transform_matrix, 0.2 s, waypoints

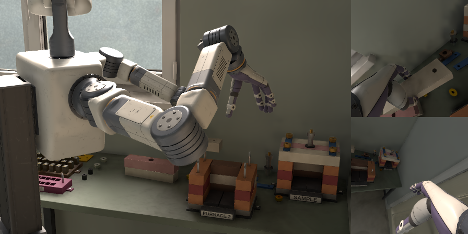R 420 -380 492, 0 0 -100, 100 0 0, 96, tips 15 -12 123, 21 106 124, 4 106 125, -13 107 122, -28 104 102. L 648 209 183, 1 0 -100, -77 -63 -1, 48, tips 15 -16 125, 25 -78 125, 7 -78 125, -10 -42 56, -22 -41 51. Base. Camera -459 -1431 896, 50 81 -30, 85 -53 0
right matrix: 0.001 1.000 -0.001 0.420 1.000 -0.001 0.000 -0.380 0.000 -0.001 -1.000 0.492; gripper: 0.096; thumb: 0.015 -0.012 0.123; index: 0.021 0.106 0.124; middle: 0.004 0.106 0.125; ring: -0.013 0.107 0.122; little: -0.028 0.104 0.102
left matrix: 0.633 -0.774 0.007 0.648 -0.774 -0.633 0.004 0.209 0.001 -0.008 -1.000 0.183; gripper: 0.048; thumb: 0.015 -0.016 0.125; index: 0.025 -0.078 0.125; middle: 0.007 -0.078 0.125; ring: -0.010 -0.042 0.056; little: -0.022 -0.041 0.051
base: 0.000 0.000 0.000

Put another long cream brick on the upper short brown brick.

right matrix: 0.001 1.000 -0.001 0.420 1.000 -0.001 0.001 -0.381 0.001 -0.001 -1.000 0.491
left matrix: 0.646 -0.763 -0.002 0.654 -0.763 -0.646 0.004 0.156 -0.004 -0.001 -1.000 0.212; gripper: 0.033; thumb: 0.019 -0.057 0.111; index: 0.022 -0.057 0.120; middle: 0.006 -0.057 0.119; ring: -0.010 -0.043 0.056; little: -0.021 -0.041 0.051
